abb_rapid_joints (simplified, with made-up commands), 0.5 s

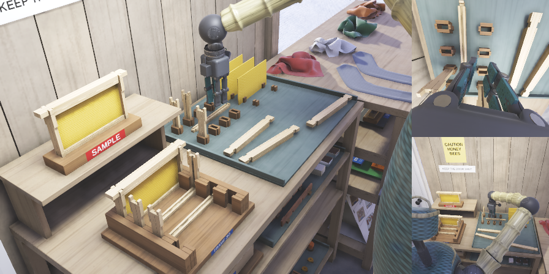R joints 125 37 43 94 -62 -68 -37, 801 -253 982, -1 0 -100, -97 23 1, 25. Torso joints 611. Base. Camera 83 707 1614, 53 -65 -55, -80 -60 -5
MoveAbsJ [125.0,37.0,43.4,93.9,-61.7,-67.8,-36.9], v10, fine, tool0;
g_MoveTo 24.7;
Set_torso [611.4];
Set_base [0.0,0.0,0.0];

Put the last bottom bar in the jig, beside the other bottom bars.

MoveAbsJ [118.0,37.3,44.7,85.5,-64.1,-67.2,-55.9], v200, fine, tool0;
Set_torso [612.5];
Set_base [-0.1,0.0,0.0];
